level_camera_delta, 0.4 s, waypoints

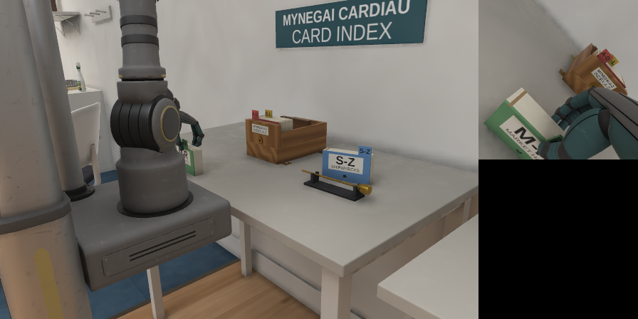R -161 269 1012, 0 100 0, 83 0 56, 25, tips 13 20 104, 18 58 105, 3 58 105. Base. Camera 344, -1 30 95, 100 4 0

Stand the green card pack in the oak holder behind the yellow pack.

R500465500500500500485t501513497i499492498m500497499
